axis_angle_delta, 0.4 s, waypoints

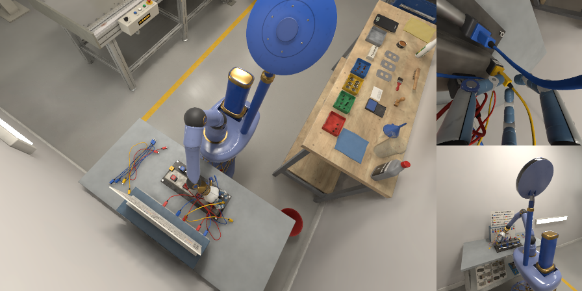R 413 278 129, -11 69 -72, -9 71 70, 21, tips 0 -19 146, 16 9 146, -16 9 146. Base. Camera 592 259 1315, -35 -15 -92, -54 84 7

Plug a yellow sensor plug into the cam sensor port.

position: 0.1 0.2 0.3; thumb: 0.0 0.0 0.0; index: 0.0 0.0 0.0; middle: -0.1 0.0 0.0
